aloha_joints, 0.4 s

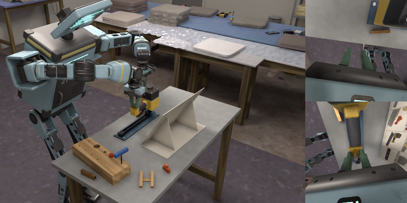R joints 122 -6 -109 76 -75 73 165, 463 93 147, 0 -1 -100, 100 6 0, 24. L joints 95 76 -79 130 84 -89 45, 361 338 146, 1 0 -100, -16 -99 0, 29. Torso joints 451. Base. Camera 1351 -1208 1042, -45 75 -48, 86 52 2
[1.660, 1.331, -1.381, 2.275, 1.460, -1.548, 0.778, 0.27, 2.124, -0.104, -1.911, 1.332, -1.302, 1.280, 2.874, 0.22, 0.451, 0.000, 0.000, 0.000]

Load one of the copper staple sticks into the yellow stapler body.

[1.660, 1.331, -1.381, 2.275, 1.460, -1.548, 0.777, 0.27, 2.085, -0.087, -1.853, 1.338, -1.365, 1.323, 2.077, 0.36, 0.451, 0.000, 0.000, 0.000]
